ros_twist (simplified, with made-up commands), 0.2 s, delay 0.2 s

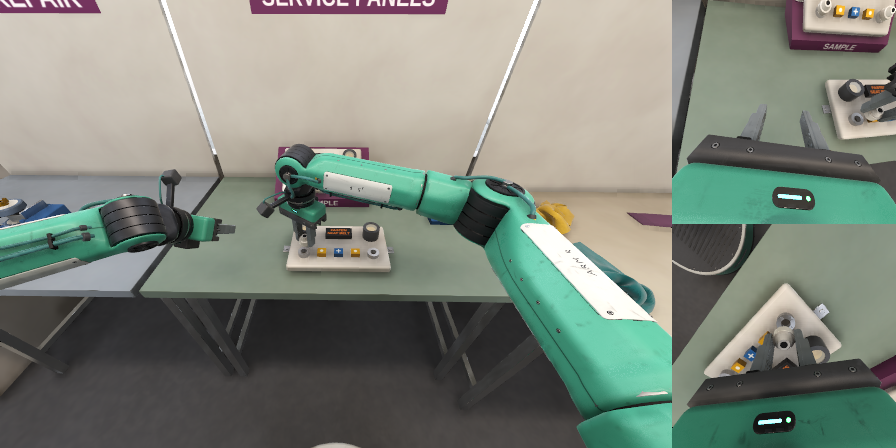R 598 83 80, 1 0 -100, 58 82 0, 30. L 586 288 129, 73 -17 -67, -23 -97 0, 50. Base. Head 0 40. Camera 140 3 516, 76 0 -64, 0 -100 0

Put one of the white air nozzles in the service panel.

right_twist: {linear: {x: 0.000, y: 0.003, z: 0.001}, angular: {x: 0.00, y: 0.00, z: 0.00}}
right_gripper: {position: 0.000}
left_twist: {linear: {x: 0.000, y: 0.000, z: 0.000}, angular: {x: -0.01, y: -0.02, z: -0.01}}
left_gripper: {position: 0.050}
cmd_vel: {linear: {x: 0.000, y: 0.000}, angular: {z: 0.00}}
head: {pan: 0.00, tilt: 0.00}
